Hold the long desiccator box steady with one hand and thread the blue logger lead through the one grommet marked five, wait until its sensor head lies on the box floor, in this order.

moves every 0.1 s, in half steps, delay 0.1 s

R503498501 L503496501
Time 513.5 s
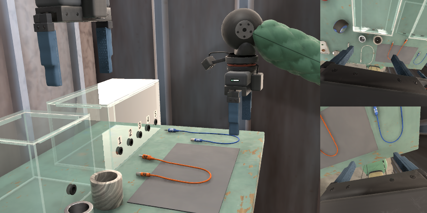C514 R545558435500600500544500590110e663548421 L471518379500600500544500590110e500462256

R501498502
R497500502500500504500
R489504504500498512500e498500488
R481508506501498518500e502502476
R473510509503498526500e505502468
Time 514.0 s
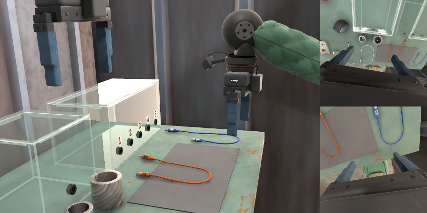C514 R544559436497600500543502590110e664548420 L471518379500600500544500590110e500462256

R467510512506498531500e509504463
R465508520508496535500e513502458
R464506525510496538500e513500454
R467502530513498539500e516500452
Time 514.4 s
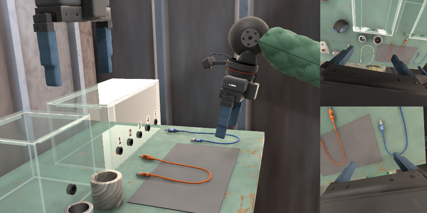C514 R536562438475597503541507591110e667548411 L471518379500600500544500590110e500462256

R470498533516498537500e517500449
R479494535520500535500e516498452
R486490536520500532500e516496454
R492490534518500529500e514496460
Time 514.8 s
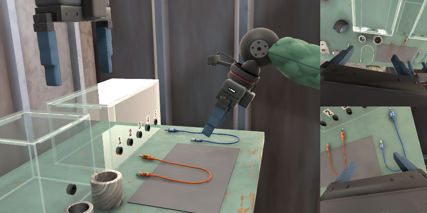C514 R529562446451586513537507592110e673548400 L471518379500600500544500590110e500462256

R495490532518502524500e510496465
R500490525515502519500e507496471
R502492520512502514500e502496478
R504494511507500508500e496498489
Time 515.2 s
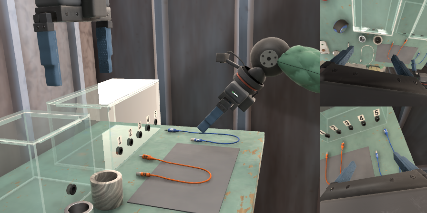C514 R528560453436573525537501593110e678547391 L471518379500600500544500590110e500462256

R503496505e492500498
Re489502501
hold
hold
hold
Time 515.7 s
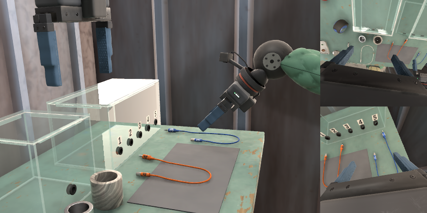C514 R528560453434571526537500593110e678547390 L471518379500600500544500590110e500462256

hold
R504496500
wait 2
R504498502
hold
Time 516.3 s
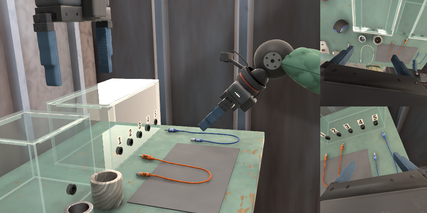C514 R528560453434571526537500593110e678547390 L471518379500600500544500590110e500462256

hold
R503496501500500500460 L499498519506498499460
R503496501500500500460 L495500540512498498500
R503498501500500500460 L489500561520498495500
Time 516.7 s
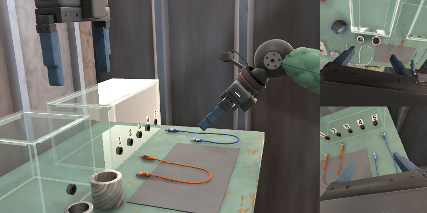C514 R528559453434571526537500593110e678547390 L470518382501600503543496590091e500463257

R503498501500500500460 L484500578527496494500
R503498501500500500460 L485502582529494495500
R503498501500500500460 L485500582531494494500
R502498499500500500479 L488502571531494494500
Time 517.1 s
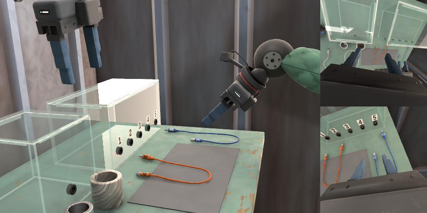C514 R528560454435571526537500593038e678547390 L467519398505597523540477589070e500468264

L489508566529496495500e508532530
L491522560525496495500e509532532
L491534558521496497500
L496536546519496496500
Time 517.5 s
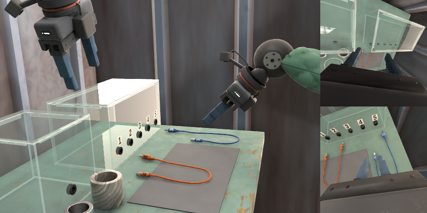C514 R528559453435571526537500593028e678547390 L464523412509590542535458584070e502475270

L499528531515498498500
L502512515
R503496501 L505502504
hold
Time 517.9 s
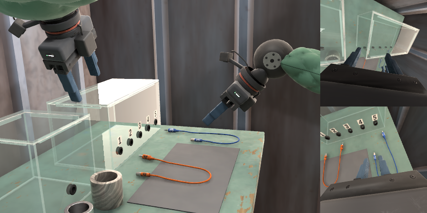C514 R528560453435571526537500593028e678547390 L463528418510586549534450580070e505481273

hold
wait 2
L504496502
L505494502
L505494502
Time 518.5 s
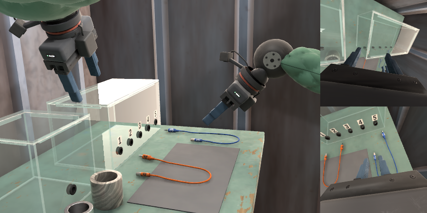C514 R528559453435571526537500593028e678547390 L463528418509586549534450580070e505481273

hold
hold
L504524516
L506550531502498499500
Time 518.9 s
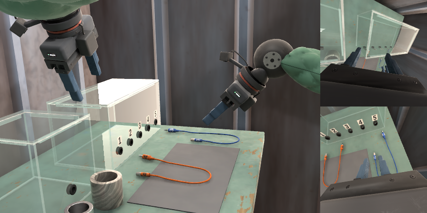C514 R528559453435571526537500593028e678547390 L463528418509586550534450580070e505481273

L509554532
L505538525
L505526518
L506516510
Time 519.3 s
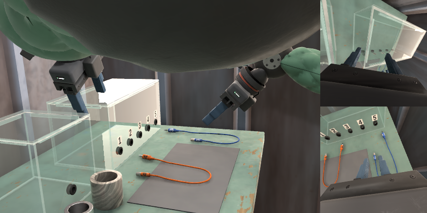C514 R528560454435571526537500593028e678547390 L464539424510586550533450580070e507486279

L505508504
L506506506
hold
hold
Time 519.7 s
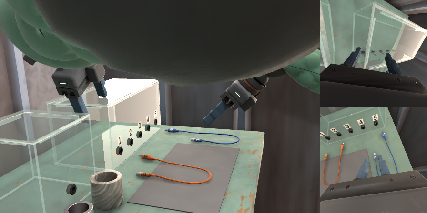C514 R528559453435571526537500593028e678547390 L464541425509586550533450580070e507487281

R492518507499500503497 L503502505500500500497
R483536510
R483538510500500500497
R486534508500500500500
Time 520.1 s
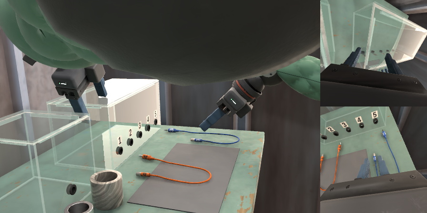C514 R525565454434571526537500593023e677547391 L464541425510586550533450580070e507487281

R491528505500500500497
R495518503
R499516503500500500497
R501514502
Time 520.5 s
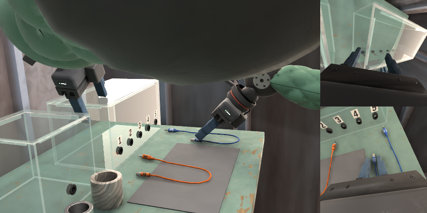C514 R523571455434571526537500593017e675547392 L464541425510586550533450580070e507487281

hold
R501500502
hold
R503498501
hold
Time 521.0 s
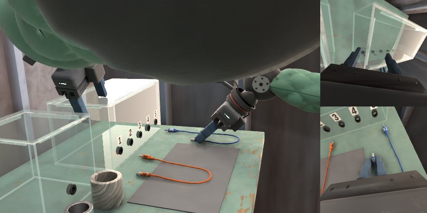C514 R523572456434571526537500593017e675547392 L464541425510586550533450580070e507487281

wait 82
R503498501500500500483
hold
hold
hold
R501494502
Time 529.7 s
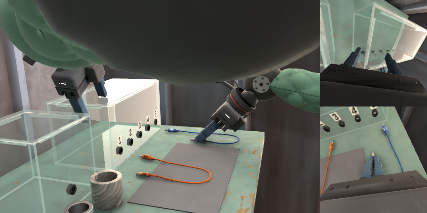C514 R523572455434571526537500593007e675547392 L464541425510586550533450580070e507487281

R498482504
R492470509
R477464524
R463466540500498500500
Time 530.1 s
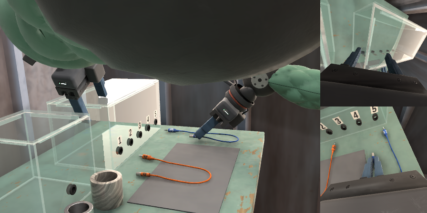C514 R521568457434571526537500593007e672548395 L464541425510586550533450580070e507487281

R449478552500496500500
R444490555500494500500
R447494548
R461496533498498501500
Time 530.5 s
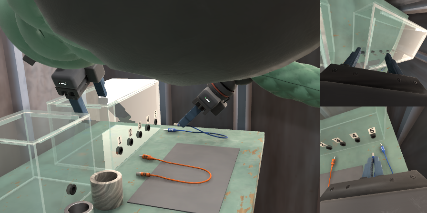C514 R510565468434571524534500594007e660548407 L464541425510586550533450580070e507487281

R474496519
R483496510500500500500
R493496504
hold
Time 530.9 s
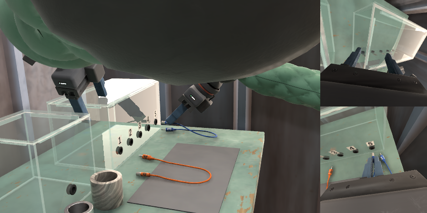C514 R504565472434571523534500594007e655547410 L464541425510586550533450580070e507487281

hold
hold
hold
hold
